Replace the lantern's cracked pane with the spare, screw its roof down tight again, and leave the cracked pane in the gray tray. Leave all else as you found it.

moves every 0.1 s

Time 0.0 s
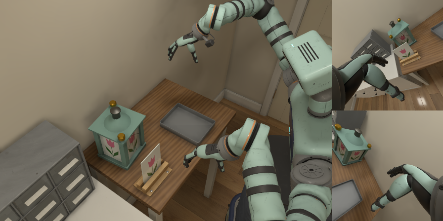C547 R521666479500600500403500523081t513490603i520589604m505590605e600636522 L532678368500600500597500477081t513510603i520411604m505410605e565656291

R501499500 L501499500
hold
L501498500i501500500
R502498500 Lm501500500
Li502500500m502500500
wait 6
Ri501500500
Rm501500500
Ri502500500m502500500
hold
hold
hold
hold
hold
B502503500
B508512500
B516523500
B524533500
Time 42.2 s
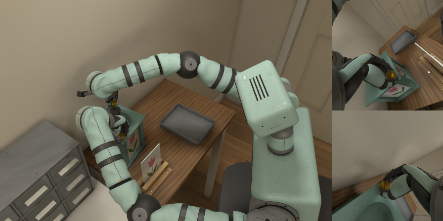C547 R454696450500600500511500599021t513522604i520555605m505555605e524645443 L466696410500600500463500407021t512478604i520445605m505445605e492681335

R502499501499457500500i499493498 L501499499499457500500t501492498e496512474
R502498500499448500500t501514496 L502498500500448500500t502491498i499506499m500505499
R502499500499446500500 L501498500501447500500t503490498m500506498
R502499500499446501500 L501499500501447500500t503488497i499507498
R502499500499446501500 L502499500501446500500e499481499
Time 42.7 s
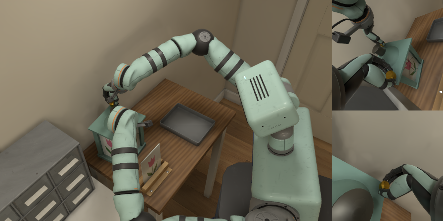C547 R454696450500600500423501564020t514522604i520555605m505555605e537641469 L466696410500600500557500418020t512477604i520445605m505445605e490680323

R502499500499446500500t499513496e519521539 L502499499500446500500
R502499500499447500500 L501499499500446500500m500506498
R502498500499446501500 L501499500500446501500
R501499500499446501500 L501498500500446501500
R501499501499447501500 L502499499499447500500
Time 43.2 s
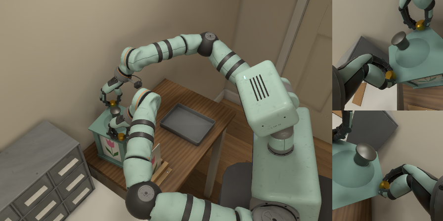C547 R454696450501600500406501467020t514523604i520556605m505555605e544654485 L466696410500600501600500506020t511477604i520446605m505445605e493662334

R501498500499450501500t498512497m500493497 L501498499499450500500
R501499500499469501500 L501498499500469501500
R501499499499489500500 L501498499500489501500
hold
hold
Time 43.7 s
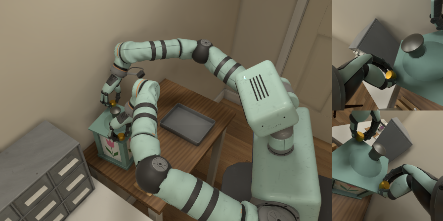C547 R454696450500600500425500434020t513523604i520556605m505555605e541661485 L466696410500600500590500543020t512477604i520445605m505445605e499652345

hold
hold
L502498498t504488497
hold
hold
R501498499500501500500t499509498i499495499m500495499 L502499499500501500500t502491498i499505499m500504498
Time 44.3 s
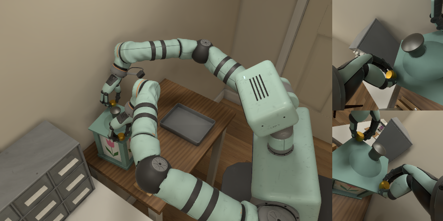C547 R454696450500600499424500435020t513523604i520556605m505555605e541661485 L466696410500600500591500542020t513477604i520445605m505445605e499652345

R501498499500505500500t500503500i500498500m500498500 L502499499500505500500t500497500i500502500m500501500
R501498500501521500500t500499500i500501500m500501500 L501499499500521500500t499501500i500499500m500499500e488520483
R501498499501539500500t500499500i500501500 L501499499500539499500t499502500m500499500
R501498498500549500500t500498500i500502500m500502500e507470495 L501499498500549499500t500502500i500498500m500498500
R502498498500552500500t500498500i500502500m500502500 L501499498501553500500t500503500i500498500m500498500
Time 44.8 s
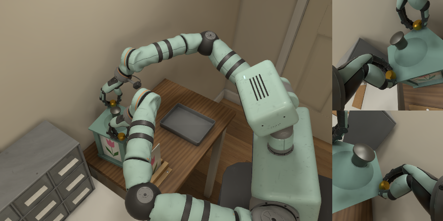C547 R454696451501600499400501491025t513520605i520558606m505557605e544653485 L467696410501600499598499482025t513479604i521442605m505442605e493664333

R502497498500553500500t500495500i500505500m500506500 L501499497501554501500t500505500i500495500m500495500
R501497499501555500500t500496500 L500499498500554500500m500495500
R500498499501555500500 L500499498500554500500
R500498499501554500500 L500499498501554500500i499498500
R501498499502554500500 L500499499501554500500e502522508
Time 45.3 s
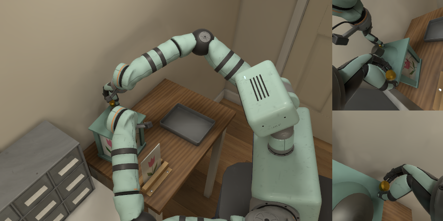C547 R454696451500600498442502581034t513516605i520562606m505563605e536640468 L466696409500600499534499406034t513484604i520438605m505437605e490681323

R502497499502555499500 L500499500501554500500
R502497499501555499500 L501499500500554500500
R501497498501550500500 L501498500500551500500
R501498498501531500500 L502498500501531500500
L502499500500510500500
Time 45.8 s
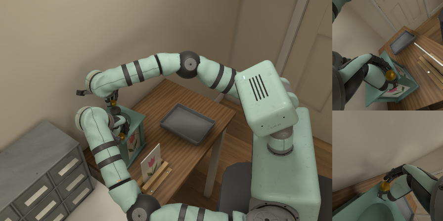C547 R453696451500600499518501598034t513516605i520562606m505563605e524645443 L466696409500600501456501410035t513484604i520437605m505437605e492681335

L502498500
L503497500500500501500
hold
R502499499
hold
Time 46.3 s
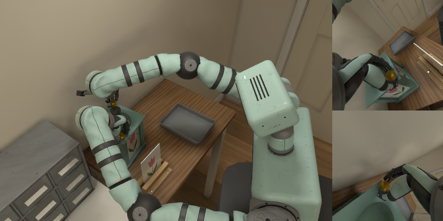C547 R454696450500600500518500598034t513516605i520562606m505563605e524645442 L466696409500600501456500410035t513484604i520437605m505437605e492681335

Rt500504500i500496500m500497500 L501499499t500497500i500503500m500503500
Rt500506500i500494500m500491500 Lt500491500i500509500m500509500
Rt500506500m500489500 Lt500498500i500502500m500502500
Rt500505500i500494500m500494500 Lt500494499i500503499m500503499
Rt500505500i500494500m500500499 Lt500498500i500501500m500501500
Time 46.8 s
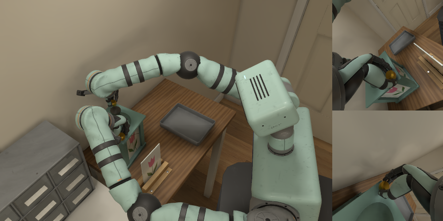C547 R454695450500600500518501598022t513521605i520556606m505556606e524645442 L466696409500600500456500410024t513479604i520442605m505441605e492681335

Rt500504499i500498499m500497498 Lt500497500i500501500m500501500
Rt501508498i499497499m500494498 Lt500499500
Rt501509497i499496498m500492498 Lt500494499i500503499m500503499
Rt501509498i499495499 Lt501489497i499506498m500506498
hold
R502499500500497500500 L501498499500496500500t501488497i499507499m500507498
R502499500500478500500 L501498499500477500500
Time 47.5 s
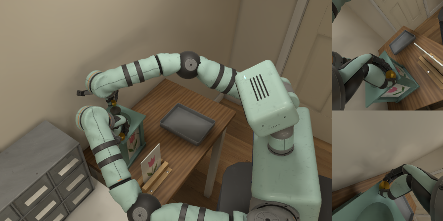C547 R454696451500600500516500599021t513522605i520555605m506555606e524645443 L466696409500600500458500409021t513476604i520444605m505443605e492681335

R502499500500457500500 L501499499500457500500e496512474
R502499499500448500500t500511497i499495499 L501499499500448500500
R501499499499446500500t499513496m499493497 L501499500500446500500
R501499499499446500500t499514496i499493498m499492497 L501499499501446500500
R501499499499446501500 L501499499501447500500e499482499
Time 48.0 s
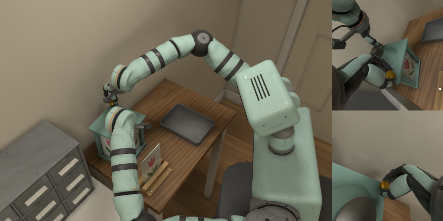C547 R454696450501600500430501571020t514523604i520555606m505555606e536641469 L467696410500600500549500413020t513476604i520444605m506443605e490680322

R501499500499446501500m500492497 L500499499500447500500
R502499500499447500500t499513496 L501499499500447500500
R501499500499447500500 L501499499500447500500
R501499500499446501500 L500499499500447500500
R501499500499446501500 L501499498500446500500
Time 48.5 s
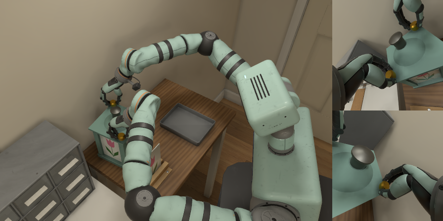C547 R454696450501600500403501477020t513523604i520555605m505555605e544654485 L466696410501600500600499496020t513476604i520444605m506443605e493662334

R500499500499450500500 L501499498500450501500
R500499500499469501500 L500498498500469501500
hold
R501498499500498500500
hold
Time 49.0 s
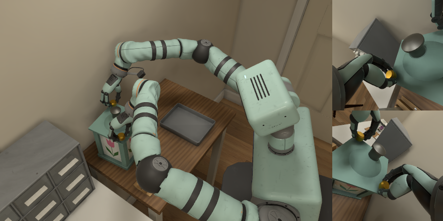C547 R454696450499600500425499434020t514523604i520555605m505555605e541662485 L466696410500600500590500543020t514477604i520444605m505444605e499652345

Rt497513497
R501499499 L501498499500500500500
hold
hold
L501499498
Rt499511497i499495498m500494498 Lt501489497i499505498m500504498
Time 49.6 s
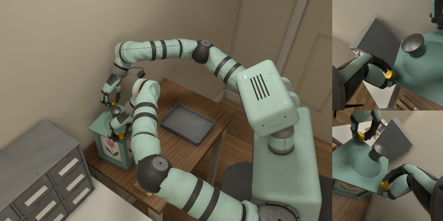C547 R454696450499600500425499434020t513522604i520555605m505555605e541662485 L466696410500600500590500543020t513477604i520445605m505444605e499652345

R500499500500501499500t499505499i500498499m500497499 L501498499500501500500t500495499i500502499m500502499
R500499499500503499500t500499500i500501500m500501500 L500498499500503500500t500501500i500499500m500499500
R500499499500518500500t500499500i500501500 L500499499500518500500m500499500
R500499499500537500500t500498500i500502500m500502500 L501499499501536500500t500502500i500498500m500498500
R501498498500547500500t500498500i500502500m500503500 L501499498501547500500t500502500i500497500m500498500
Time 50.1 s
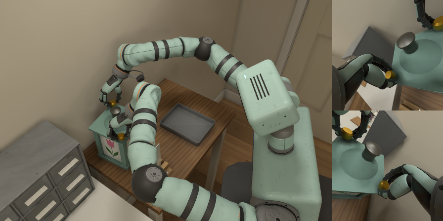C547 R454696451500600500409500459024t513520605i520557605m505556606e543658486 L466696410500600500599500516024t514479605i520443605m505442605e495657338

R502498497500552500500t500496500i500505500m500505500 L501499497500552500500t500504500i500495500m500496500
R501498498500554500500t500495500i500506500m500506500 L501498497500554500500t499505500i500495500m500495500
R501498499501554500500t500497500e484474470 L500498498501555500500m500497500
R501498499501554499500 L500499499501555500500e497539484
R501497499501555499500 L500499499501554500500
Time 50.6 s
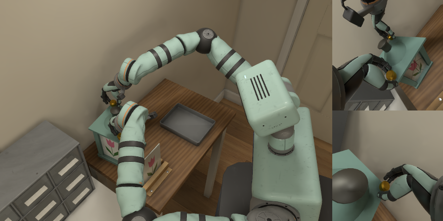C547 R454696450500600498417501556035t513516605i520563605m505563606e539643475 L466695409500600499564499424034t513484605i520437605m505437605e490677323

R501498499501555500500 L500500499501554500500
R501498499502554500500 L501498500501554500500
R502498500502555499500 L501499500500555500500
R502498499501553499500 L501498500500553500500
R502498498500535499500 L502498500501535500500
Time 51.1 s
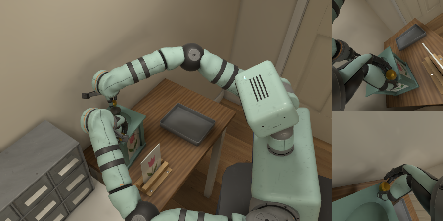C547 R454696451500600499507501600035t513516605i520563605m505563606e525644447 L466696409500600500467500406034t513484605i520437605m505438605e491681332

R502498497500513499500 L502499500500513500500
R503498498 L503498500
L503497500500500501500
hold
Rt500503500i500498500m500498500 Lt500497500i500502500m500502500
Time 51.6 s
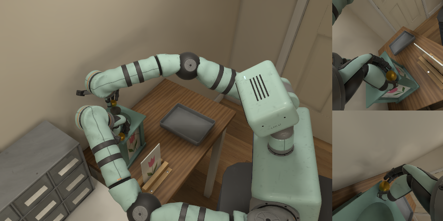C547 R454695450500600499518501598035t513516605i520563605m505563606e523646443 L466695410500600501456500410034t513484605i520437605m505438605e492680335

Rt500507500i500493500m500492500 Lt500494500i500507500m500507500
Ri500489500m500489500 L501499499t500494500i500511500m500511500
Rt500505500i500495500m500494500 Lt500495500i500505500m500505500
Rt500505500i499494500m500499499 Lt500495500i500501500m500503500
Rt500504499i499499499m500497498 Lt500498499i499502499m500502499
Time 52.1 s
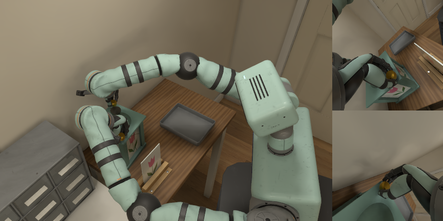C547 R454696450500600499518501598022t513521605i520555606m505556606e523646443 L466696410500600500456500410022t513479605i520444606m505444606e492680335

Rt501509498i499496499m500494498 Lt500493498i499505499m500504498
Rt501510497m500493498 Lt501489497i499508498m500507497
R502498499500499501500i499495499m500493498 L501498499500498500500t501487497i499509498m500508497
R502498500500482500500m500493498 L501498499500481500500
R502498500500460500500t500509498 L501498498500460500500e496512475
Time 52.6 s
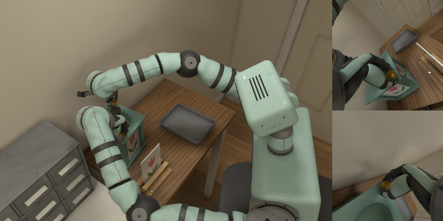C547 R454696450501600500506500600020t514522604i520554605m505555606e525644446 L466696410500600500467500405020t513478604i521445605m506445605e491681332

R502498499500449501500t499511498 L502498499500449500500
R502498500499447501500t499512497i500496499 L502499499500447500500
R502499500499446500500t499514496i500495498m500493497e523507549 L502499499500447500500
R502499500499446500500m500492497 L501499500501446500500
R502498501499446501500 L501498499501446500500e501477509
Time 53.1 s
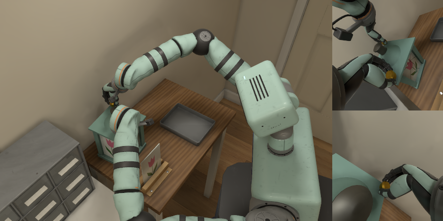C547 R454696450501600500419501559019t514523605i520554605m505555606e538642473 L466696410500600500562500422020t512478604i521446605m506445605e490677322

R501498501499446501500 L502498499500447500500
R501499501499447500500 L502499500500447500500
R501499501499447501500 L502499500500446500500t503487497
R500498501499447501500 L501499499499446501500
R500498502499448501500 L501499499499448501500
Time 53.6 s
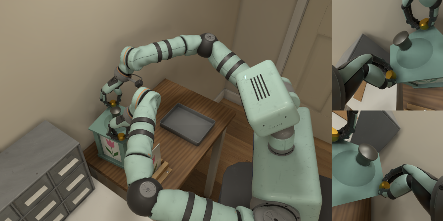C547 R454696450501600501408501462019t514522605i521553605m505555606e543657486 L466696409500600500599499512020t512478604i521446605m506445605e495658337

R500499501499464501500 L501498499500464501500
R500499500499486501500t497514496 L501498499500486501500
L501498498
hold
Rt497511497m500493498 Lt502488496i499506498m499505498
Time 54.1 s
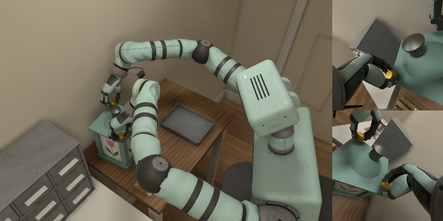C547 R454696450499600500425499434019t514523604i521554605m505555606e541662485 L466696410499600500591500542020t513478605i521446605m506446605e499652345

R501498500500501499500t499505499i500498500m500497499 Lt501495499i499502499m500502499
R501498500500503499500t500499500i500501500m500501500 L501498499500502500500t500501500i500499500m500499500
R500498500500518500500i500501500 L501498499500518500500t500501500i500499500
R501498500501536500500t500498500i500502500m500501500 L501499499500536500500t500502500i500498500m500498500
R502498499501547499500t500498500i500502500m500502500e508472497 L501499498500547500500t500502500i500498500m500498500e481538464
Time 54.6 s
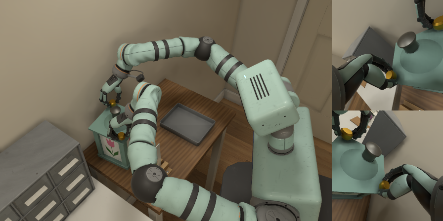C547 R454696451500600500409500459023t514521605i521556605m505557606e543658486 L466696410500600500599500515024t513480605i521444605m506444605e495656338

R502498498500552500500t500496500i500504500m500505500 L501498498500552500500t500504500i500495500m500495500
R501498498500554500500t499495500i499506500m500507499 L501498498500554500500i500494500m500494500
R501498499500554500500m500504499 L501499498500554500500
R500498499501555500500t499498500 L500500498501554500500
R500498499502555500500 L500500499501554499500t499500500e499533495
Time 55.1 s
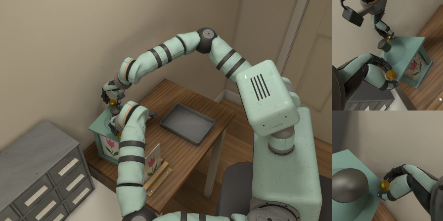C547 R454696451500600498417501556034t513516605i520562605m505563605e539643474 L466695410499600499565500424034t513484605i521437605m506438605e490676322

R501498499501554499500e473487447 L500499499500554499500
R502498499501554499500 L501499500500555500500
R502497499502555499500 L502498500501555500500
R502498499501553499500 L502499500501552500500
R502498497501535500500 L501499500501535500500
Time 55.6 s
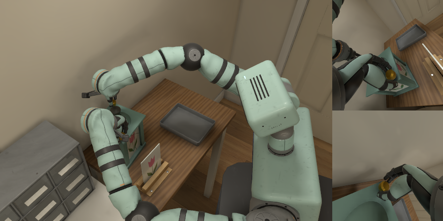C547 R454695451500600499507501600035t513516605i520563605m505563605e526643446 L466696409500600500467500406034t512484605i521437605m506437605e491681332

R502498497501513500500 L502498501500514500500
hold
hold
hold
hold
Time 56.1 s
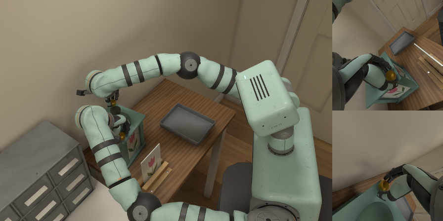C547 R454695450500600500518500598035t513516605i520563605m505563605e524645442 L466695410500600500456501410034t512484605i521437605m506437605e492680335

hold
L500499500
hold
hold
Rt500503500i500498500m500498500 Lt500497500i499502500m500502500
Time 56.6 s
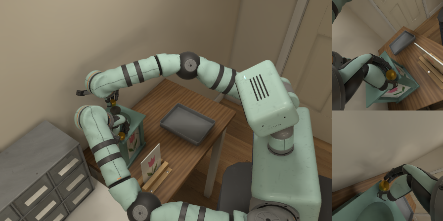C547 R454695450500600500518500598035t513516605i520563605m505563605e524645442 L466696410500600500456500410034t512484605i521437605m506437605e492680336

Rt500508500i500493500m500493500 Lt500494500i499508500m500507500
Rt500509500i500491500m500491500 Li500511500m500511500
Rt500505499i499498499m500498499 Lt500495500i500506500m500505500
Rt500509498i499497499m500497499 Lt500495500i500500499m499500500
Rt501514496i499495499m500495498 Lt500498499i499504499m500502499
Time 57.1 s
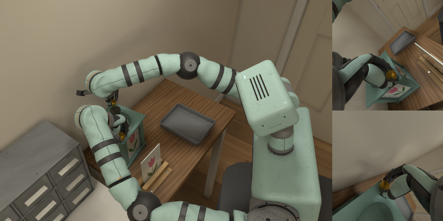C547 R454695450500600500518500598022t513523604i520557605m505557605e524645442 L466696410500600500456500410023t512478605i520443606m505443606e492680336

Lt501493498i499507498m500505498
Ri499494499m500494498 Lt501489497i499510498m500509497
R502499500500499500500 L502499499500498501500t501487497i499510498
R502499501500482500500 L501499499500481501500
R502499501500460500500 L501498498500460500500
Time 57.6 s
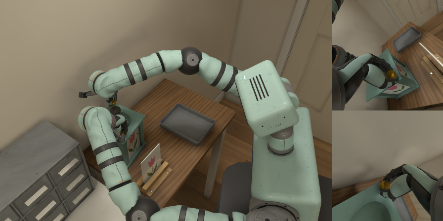C547 R454696450500600500498500600020t513523604i519556605m506556604e525643445 L466696410500600500476500403020t512477604i521444606m506445605e491681333

R502499500499449500500 L501499498500450500500e496507472
R502499500499446500500 L501499499500447500500t503488496
R501499500499446500500 L501499499501446500500
R501499500499446501500 L501499499501446500500
R501499500499446501500 L501499500500446500500
